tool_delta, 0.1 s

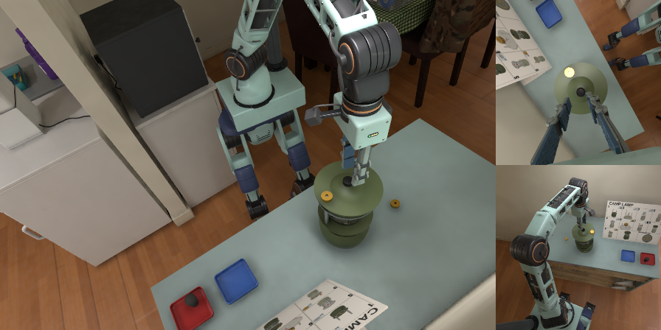R 119 553 396, -1 100 -1, -23 1 97, 37. Base. Camera 1706, -16 77 62, 98 20 0

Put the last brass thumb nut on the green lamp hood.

R455507503500499444500 B500500500
